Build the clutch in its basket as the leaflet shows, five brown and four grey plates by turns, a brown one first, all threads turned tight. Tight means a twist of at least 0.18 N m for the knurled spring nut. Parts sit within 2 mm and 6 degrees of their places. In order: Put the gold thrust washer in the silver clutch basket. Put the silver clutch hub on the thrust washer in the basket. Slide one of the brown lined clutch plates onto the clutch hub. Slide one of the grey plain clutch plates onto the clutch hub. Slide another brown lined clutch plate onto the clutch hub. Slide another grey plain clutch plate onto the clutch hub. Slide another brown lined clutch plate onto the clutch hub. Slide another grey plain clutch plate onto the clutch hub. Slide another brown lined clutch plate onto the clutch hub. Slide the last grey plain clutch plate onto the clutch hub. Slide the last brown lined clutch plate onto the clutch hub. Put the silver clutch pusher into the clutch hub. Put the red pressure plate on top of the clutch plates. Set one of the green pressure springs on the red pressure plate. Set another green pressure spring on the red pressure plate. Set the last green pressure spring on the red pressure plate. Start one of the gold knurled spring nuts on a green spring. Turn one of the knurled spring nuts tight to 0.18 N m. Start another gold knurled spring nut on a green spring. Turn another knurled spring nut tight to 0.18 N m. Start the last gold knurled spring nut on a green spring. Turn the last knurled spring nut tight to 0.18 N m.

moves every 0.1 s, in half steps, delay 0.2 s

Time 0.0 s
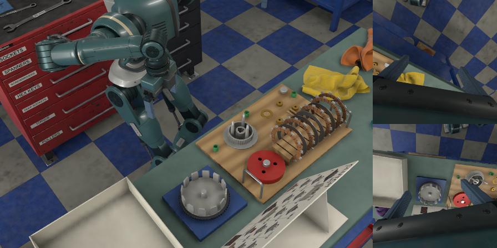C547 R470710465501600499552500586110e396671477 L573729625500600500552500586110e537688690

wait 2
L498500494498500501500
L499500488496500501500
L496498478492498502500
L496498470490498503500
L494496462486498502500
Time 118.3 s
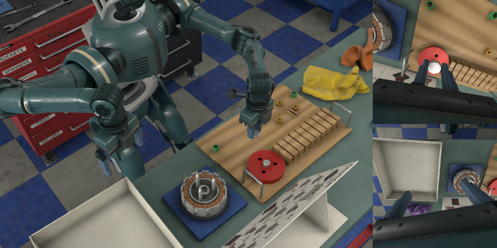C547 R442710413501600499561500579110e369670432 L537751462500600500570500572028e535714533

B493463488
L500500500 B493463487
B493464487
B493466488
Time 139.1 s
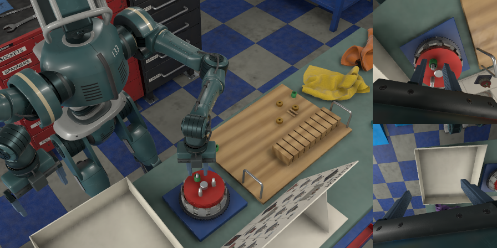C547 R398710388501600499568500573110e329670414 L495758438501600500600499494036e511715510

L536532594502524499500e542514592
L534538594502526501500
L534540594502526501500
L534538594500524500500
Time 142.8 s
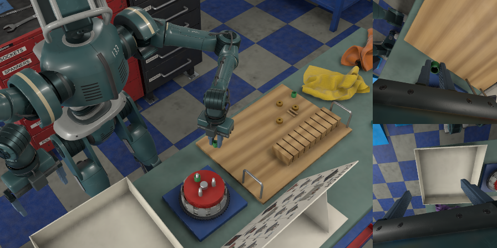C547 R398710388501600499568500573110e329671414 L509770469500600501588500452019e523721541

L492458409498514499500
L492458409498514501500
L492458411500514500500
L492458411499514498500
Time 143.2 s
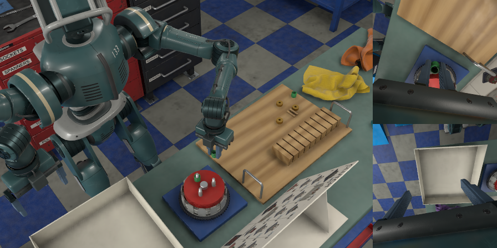C547 R398710388501600499568500573110e329671414 L507760450500600501582500443019e518716522

L493462413499512498500
L494482427498510499500
L496502447498508499500
L499508473
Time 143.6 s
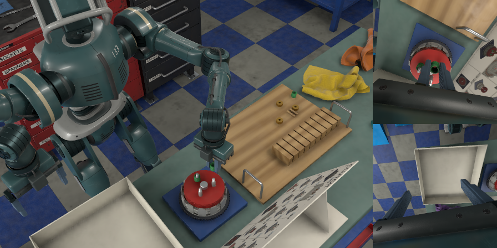C547 R398710388501600499568500573110e329671414 L506754430500600501576500435019e508710505

hold
hold
hold
L502514501501500502500
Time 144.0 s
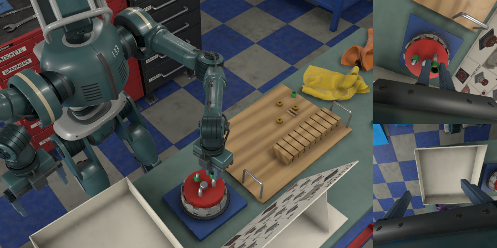C547 R398710388501600499568500573110e329671414 L506754428501600500576500434019e506710502

L502526501
L502532501
L501536502
L501540502
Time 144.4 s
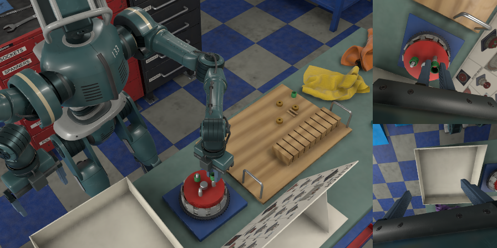C547 R398710388501600499568500573110e329671414 L506759429500600500576500434019e506712502

L500542500
L500528500
hold
hold
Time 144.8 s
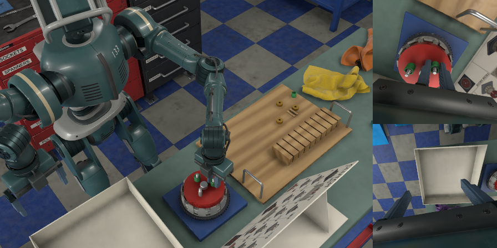C547 R398710388501600499568500573110e329671414 L506766429500600501575500434019e506716503

L500502500500500500513
hold
hold
hold
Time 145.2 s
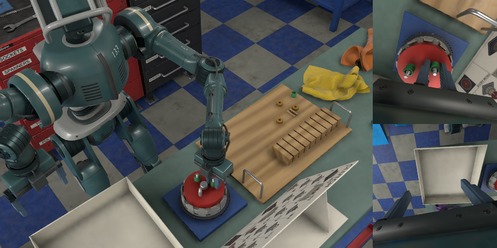C547 R398710388501600499568500573110e329671414 L506767429500600500575500434031e506716503

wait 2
L516488521500496500504e518488520
L535476544500492500500
L552478569500490500500
L560490583500488500500
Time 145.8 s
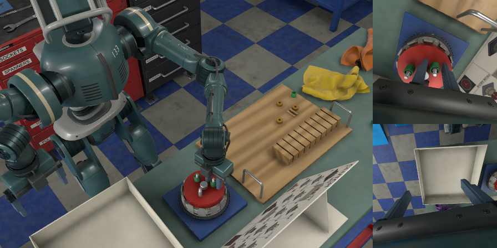C547 R398710388501600499568500573110e329670414 L509764433500600500577500437036e510715508

L566496590500486500500
L566496590501484502500
L566496588502484501500e531498583
L566496588502486499500e526492580
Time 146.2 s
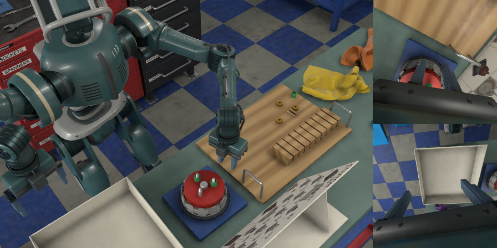C547 R398710388501600499568500573110e329670414 L521762449501600500582499443036e519716526

L566496588500486500500
L566498590500486500500
L566500590500486500500
L566502588502486499500
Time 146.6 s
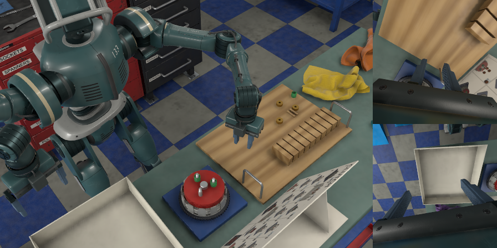C547 R398710388501600499568500573110e329671414 L535761468500600500588500453036e524715544

L566506588502486499500
L566508588500486500500
L566508588500486500500e496494561
L566510588500484500500e494492555
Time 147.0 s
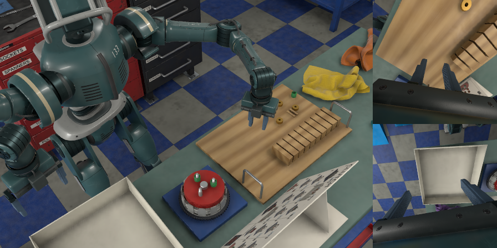C547 R398710388501600499568500573110e329671414 L551762490500600501593500464036e524716559

L566514588500484500500e493496550
L566518588500486500500e492496546
L566518588502486499500
L566516588502486499500
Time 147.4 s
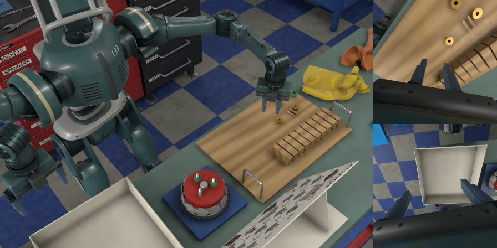C547 R398710388501600499568500573110e329671414 L563765507500600501596500473036e523714570

L566518588500486500500
L566518588500486500500
L566518588499486498500
L562520583501486498500
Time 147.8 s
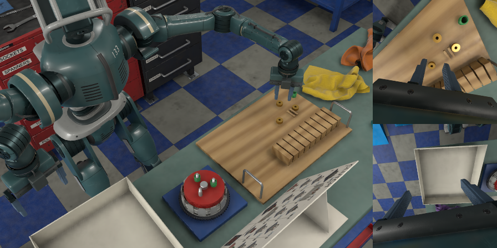C547 R398710388501600499568500573110e329671415 L577769526499600501599501483036e521715576

L550530569502488499500
L535536546500492500500
L518524522
L504508507
